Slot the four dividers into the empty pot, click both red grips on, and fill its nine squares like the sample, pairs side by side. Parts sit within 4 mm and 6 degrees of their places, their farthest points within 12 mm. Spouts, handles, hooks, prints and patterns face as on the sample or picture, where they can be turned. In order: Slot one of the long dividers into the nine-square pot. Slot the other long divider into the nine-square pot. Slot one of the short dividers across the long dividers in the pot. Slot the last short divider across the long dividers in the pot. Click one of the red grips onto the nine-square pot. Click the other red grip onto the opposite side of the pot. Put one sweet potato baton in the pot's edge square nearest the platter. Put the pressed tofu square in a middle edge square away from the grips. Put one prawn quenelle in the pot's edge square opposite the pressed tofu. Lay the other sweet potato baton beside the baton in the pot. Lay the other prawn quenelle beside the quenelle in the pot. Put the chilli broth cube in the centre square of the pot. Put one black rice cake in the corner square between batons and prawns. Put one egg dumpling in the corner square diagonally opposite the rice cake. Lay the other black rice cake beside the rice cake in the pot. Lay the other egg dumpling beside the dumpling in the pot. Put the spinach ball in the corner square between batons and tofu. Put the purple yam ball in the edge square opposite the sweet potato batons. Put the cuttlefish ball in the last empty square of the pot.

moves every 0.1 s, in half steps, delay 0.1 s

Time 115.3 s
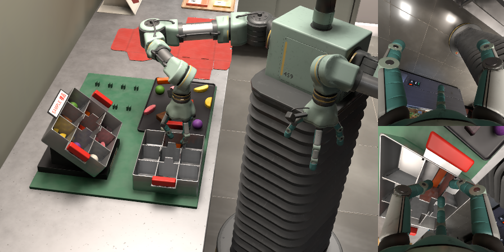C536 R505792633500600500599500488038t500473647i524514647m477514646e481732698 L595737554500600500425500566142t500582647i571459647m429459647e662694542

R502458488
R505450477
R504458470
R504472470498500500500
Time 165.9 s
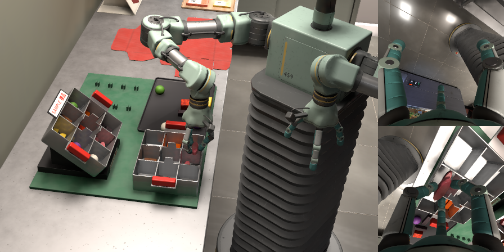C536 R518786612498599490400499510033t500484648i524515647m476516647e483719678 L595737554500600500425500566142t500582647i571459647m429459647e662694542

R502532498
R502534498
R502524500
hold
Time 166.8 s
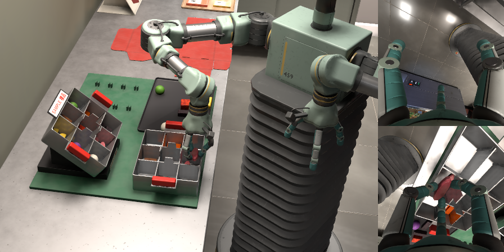C536 R519792612499600490400500510033t500484648i524515647m476516647e483722677 L595737554500600500425500566142t500582647i571459647m429459647e662694542

Rt500499500i501501500m499501500
Rt500497499i503501500m497501500
Rt500496500i504502500m496502500
Rt500489499i507503500m493503500
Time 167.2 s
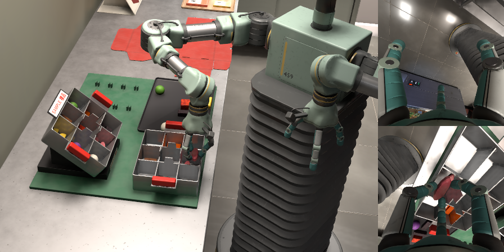C536 R518792612499600490400500510037t500481648i526516647m474517647e483722677 L595737554500600500425500566142t500582647i571459647m429459647e662694542

Rt500485499i508504500m492503500
Ri505502500m495501500
Ri500499500m500499500
Ri497497500m503497500
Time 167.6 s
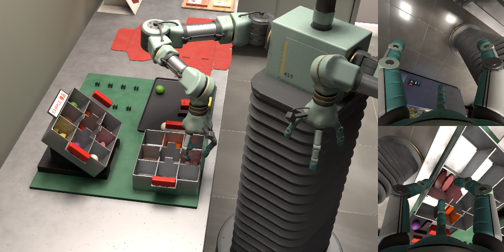C536 R518792612499600490400500510057t500466647i533520647m467519647e483722677 L595737554500600500425500566142t500582647i571459647m429459647e662694542

hold
hold
R502492502t500501500
R502480502
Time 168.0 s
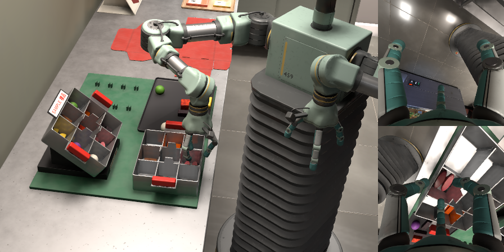C536 R518792612499600490400500510052t500466647i530517647m470517647e483722677 L595737554500600500425500566142t500582647i571459647m429459647e662694542

R498466510504500501500
R491452523510500500500
R487454532515500499500
R485466534515500499500
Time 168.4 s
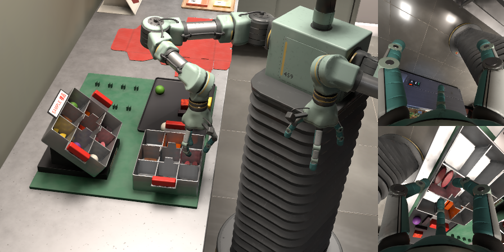C536 R517786614499600494400500510052t500466647i530517647m470517647e483718678 L595737554500600500425500566142t500582647i571459647m429459647e662694542

R488482526513500499500
R494494519
hold
hold
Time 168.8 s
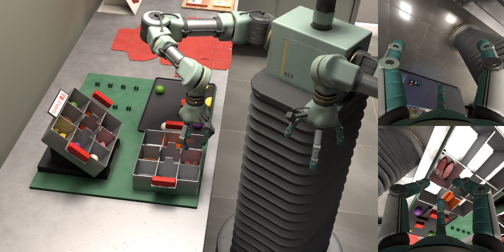C536 R516784617500600499400500510052t500466647i530517647m470517647e483716679 L595737554500600500425500566142t500582647i571459647m429459647e662694542

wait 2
R500492502t500492500i506504500m494504500
R500488502t500486500i511507500m489507500
R500482502
R502482502
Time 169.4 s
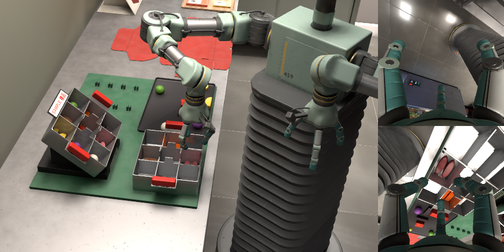C536 R516783617500600500400500510069t500457647i537521647m464521647e483715679 L595737554500600500425500566142t500582647i571459647m429459647e662694542

hold
hold
hold
hold
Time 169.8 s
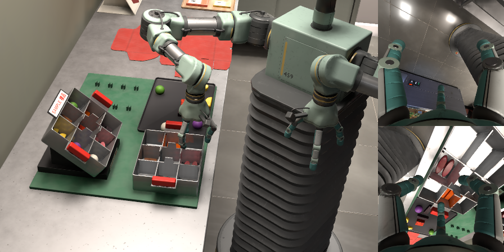C536 R516782618500600499400500510078t500453647i541524647m460523647e483714680 L595737554500600500425500566142t500582647i571459647m429459647e662694542

hold
B503507495
B508518486
B514531475
R506498489 B519542466
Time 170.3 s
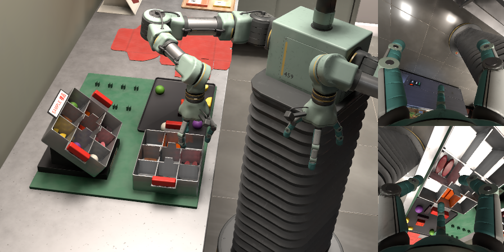C536 R516781618500600499401500511078t500453647i541524647m460523647e485714679 L593737553500600499426501567142t500582647i571459647m429459647e661694538

B523551460
B526557455
B527559454
B527557454
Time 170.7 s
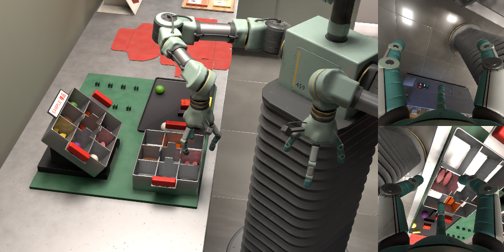C536 R520782606500600500403500524078t500453647i541524647m460523647e498714671 L589738532500600500435500576142t500582647i571459647m429459647e653694507

B525552458
B521544464
B515534473
B510522482
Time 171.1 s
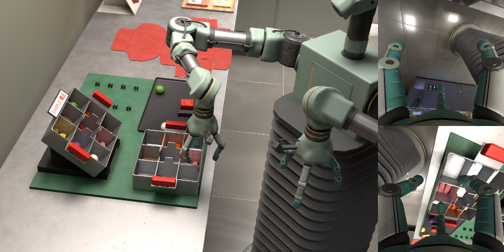C536 R522782596500600500406500535078t500453647i541524647m460523647e507714666 L582738515500600500444500583142t500582647i571459647m429459647e643694485

B504510492
hold
hold
hold
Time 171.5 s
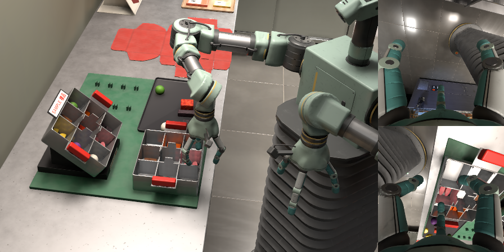C536 R522782595500600500407500537078t500453647i541524647m460523647e508714665 L580737512500600500446500584142t500582647i571459647m429459647e641694482

hold
hold
hold
hold
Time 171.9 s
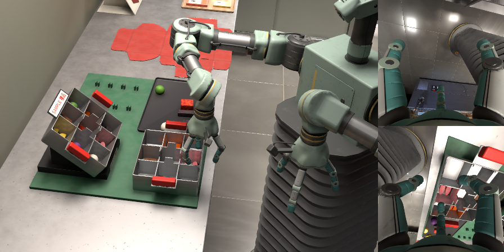C536 R522782595500600500407500537078t500453647i541524647m460523647e508714664 L580737513500600500446500584142t500582647i571459647m429459647e642694482

hold
hold
hold
hold
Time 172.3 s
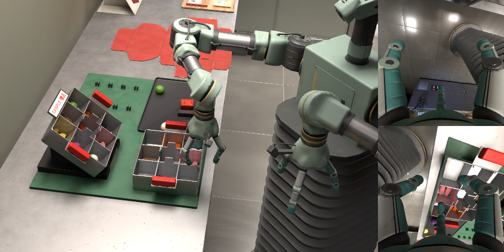C536 R522781596500600500407500537078t500453647i541524647m460523647e508714664 L580737513500600500446500584142t500582647i571459647m429459647e642694482

hold
R501486504
R501476513500502500500
R500464539500504500500
